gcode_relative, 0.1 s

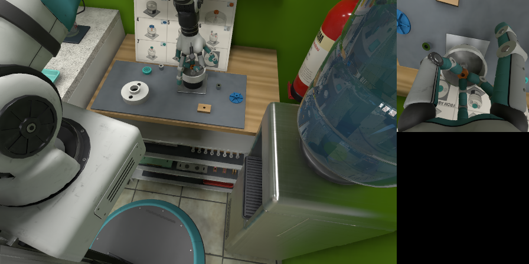R 658 -1 95, -2 -8 -100, 48 87 -8, 16, tips 0 -16 132, 90 -29 145, 10 13 132, -10 13 132, -92 -30 144. Base. Camera 2 -266 704, 52 19 -83, 36 -93 2

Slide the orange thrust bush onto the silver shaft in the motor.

G91 G1 X0.0 Y0.0 Z0.0 A0.0 B0.0 C0.0 S1.4
